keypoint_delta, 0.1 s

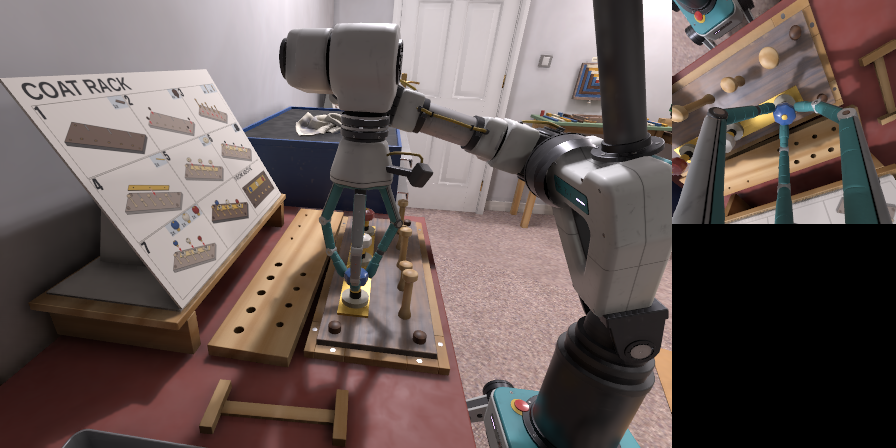R 39 292 450, 0 100 0, -91 0 -41, 32, tips 0 -22 200, 21 12 200, -18 11 200. Base. Camera 362, 1 42 91, 100 -3 0

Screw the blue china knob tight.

R501500500482500493514500508t500515495i478488491m520488492
